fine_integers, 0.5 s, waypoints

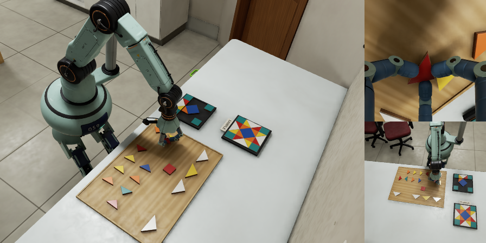R 392 131 37, 0 -1 -100, -34 94 0, 18, tips 0 -18 131, 15 9 132, -15 9 132. Base. Camera 987 -475 1036, -45 53 -72, 70 71 8
39184,13056,3694,5331,-30906,77,1842,0,-1771,13146,1462,850,13212,-1467,859,13179,0,0,0

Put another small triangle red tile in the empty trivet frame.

32635,25975,4383,11698,-29064,112,345,0,-1203,12832,642,376,12668,-720,389,12640,8,13,0
